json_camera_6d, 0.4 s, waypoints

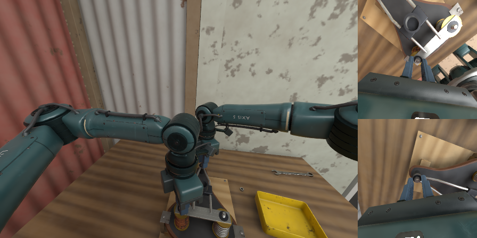R 93 170 489, 0 92 40, 34 38 -86, 21. L 7 216 317, 0 92 40, 34 38 -86, 21. Base. Camera 469, 0 -92 -40
{"right": {"position": [0.093, 0.170, 0.489], "rotation": [0.941, -0.138, 0.310, 0.339, 0.377, -0.862], "gripper": 0.021}, "left": {"position": [0.007, 0.216, 0.317], "rotation": [0.941, -0.140, 0.308, 0.338, 0.377, -0.863], "gripper": 0.021}, "base": [0.000, 0.000, 0.000]}

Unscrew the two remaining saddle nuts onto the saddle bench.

{"right": {"position": [0.094, 0.179, 0.493], "rotation": [0.941, -0.138, 0.310, 0.339, 0.378, -0.862], "gripper": 0.021}, "left": {"position": [0.007, 0.225, 0.321], "rotation": [0.941, -0.140, 0.308, 0.339, 0.376, -0.863], "gripper": 0.021}, "base": [0.000, 0.000, 0.000]}
